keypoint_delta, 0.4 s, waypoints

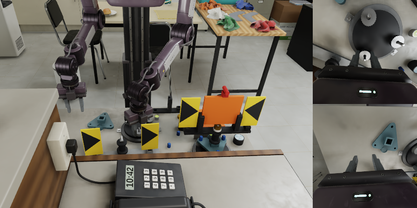R -330 653 861, 0 100 0, 99 0 17, 44. L -55 723 801, 0 100 0, 83 0 56, 31. Base. Camera 764, 2 58 81, 100 -3 0

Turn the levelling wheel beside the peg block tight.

R500500500 L499501500479499469524499532 B500500500
